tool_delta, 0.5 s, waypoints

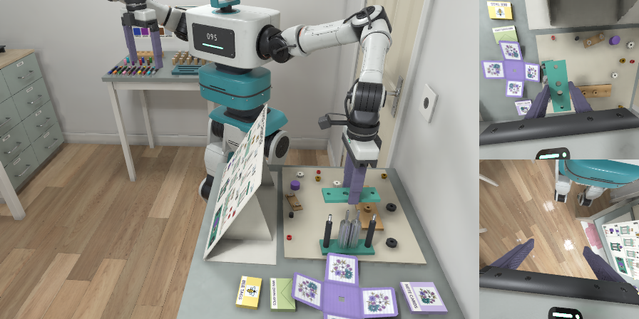R -329 373 1199, 0 100 0, 76 0 -65, 128. L 264 570 710, 0 100 1, 1 -1 100, 48. Base. Camera 1539, -2 55 84, 100 3 0

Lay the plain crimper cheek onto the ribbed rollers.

R500500500 L501473501501500500493 B500500500
